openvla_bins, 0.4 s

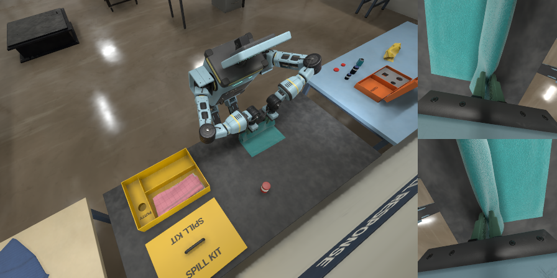R 274 -52 1315, 3 51 86, 51 73 -45, 9. L 420 -130 1355, 5 51 86, -52 -72 46, 10. Base. Camera 1973, -6 -53 -85

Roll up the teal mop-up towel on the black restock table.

143 149 118 174 104 140 17 142 150 117 174 103 140 17 128 128 128
